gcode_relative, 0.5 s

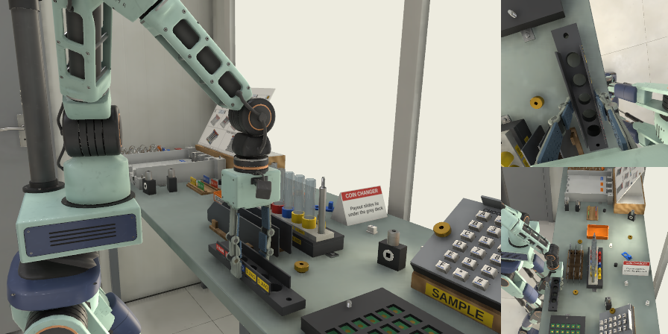R 276 -249 43, 0 0 -100, -100 -8 0, 47. Base. Camera -27 -887 383, 42 88 -21, 90 -43 0

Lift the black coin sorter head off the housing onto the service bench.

G91 G1 X-0.7 Y0.2 Z-13.4 A0.0 B0.0 C0.0 S37.6
